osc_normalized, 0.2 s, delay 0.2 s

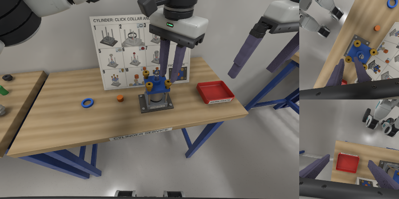R 455 -313 196, 0 0 -100, -21 98 0, 128. L 460 -58 172, -1 0 -100, 68 73 0, 33. Base. Head 0 50. Camera 147 0 425, 64 1 -77, 1 -100 0

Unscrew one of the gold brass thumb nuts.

[0.000, 0.000, 0.000, 0.000, 0.000, 0.000, -1.00, -0.002, -0.002, -0.052, -0.008, 0.006, -0.145, 0.49, 0.000, 0.000, 0.000, 0.000, 0.000]
